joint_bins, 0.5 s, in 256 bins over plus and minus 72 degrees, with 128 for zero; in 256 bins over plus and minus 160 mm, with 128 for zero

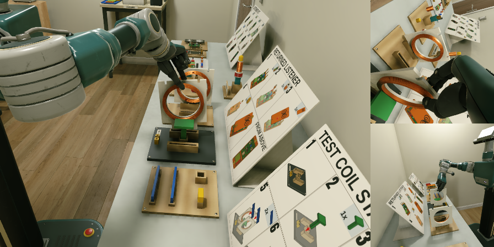R joints 107 47 -98 120 -103 47 169, 518 -10 198, 53 -6 -85, 12 99 0, 9, tips 15 32 124, 25 56 126, 6 57 125, -10 42 56, -22 42 51. Torso joints 656. Base. Camera 460 -763 526, 8 85 -52, 100 -7 4

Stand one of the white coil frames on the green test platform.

128 127 128 128 125 129 132 0 128 128 128 128 128 128 128 128 128 128 128 128 128 128 128 128 128 128 128
